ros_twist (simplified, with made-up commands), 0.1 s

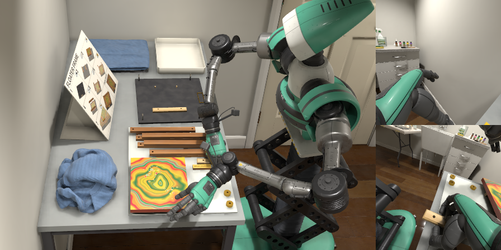R 311 35 4, -34 4 -94, 12 99 0, 19, tips 17 23 106, 17 70 108, 6 44 74, -10 40 66, -21 39 59. L 553 362 153, 75 -1 -66, -28 -91 -31, 96, tips 15 12 123, 24 -106 124, 6 -106 125, -10 -40 67, -21 -39 59. Base. Camera 728 1358 1300, -15 -76 -63, -99 13 7

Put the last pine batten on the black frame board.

right_twist: {linear: {x: 0.000, y: 0.000, z: 0.000}, angular: {x: 0.00, y: 0.00, z: 0.00}}
right_gripper: {position: 0.016}
right_thumb: {thumb_x: 0.002, thumb_y: 0.025, thumb_z: -0.001}
right_index: {index_x: 0.000, index_y: -0.030, index_z: -0.001}
right_middle: {middle_x: 0.000, middle_y: 0.000, middle_z: 0.000}
right_ring: {ring_x: 0.000, ring_y: 0.000, ring_z: 0.000}
right_little: {little_x: 0.000, little_y: 0.000, little_z: 0.000}
left_twist: {linear: {x: 0.000, y: 0.000, z: 0.000}, angular: {x: 0.00, y: 0.00, z: 0.00}}
left_gripper: {position: 0.096}
left_thumb: {thumb_x: 0.000, thumb_y: 0.000, thumb_z: 0.000}
left_index: {index_x: 0.000, index_y: 0.000, index_z: 0.000}
left_middle: {middle_x: 0.000, middle_y: 0.000, middle_z: 0.000}
left_ring: {ring_x: 0.000, ring_y: 0.000, ring_z: 0.000}
left_little: {little_x: 0.000, little_y: 0.000, little_z: 0.000}
cmd_vel: {linear: {x: 0.000, y: 0.000}, angular: {z: 0.00}}
